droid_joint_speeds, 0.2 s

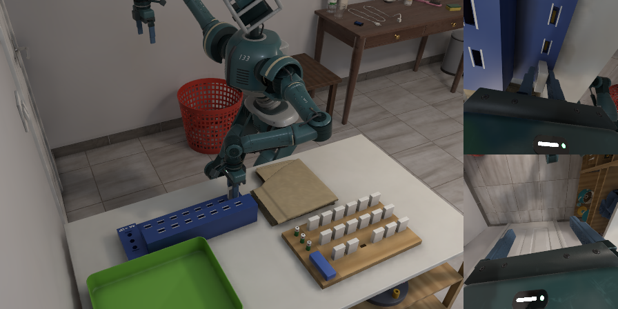R joints -15 136 41 95 -44 101 -148, 381 -293 418, 0 0 -100, 0 100 0, 110. L joints 77 76 -88 105 -95 80 21, 409 398 59, 0 0 -100, -14 -99 0, 25. Torso joints 342. Base. Camera 1084 1367 1141, -45 -65 -61, -82 57 0

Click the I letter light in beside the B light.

[0.01, -0.01, 0.00, 0.01, 0.00, 0.00, 0.00, 0.00, 0.14, 0.06, 0.12, 0.08, 0.10, 0.24, 0.00, 0.77, 0.001, 0.000, 0.000, 0.00]
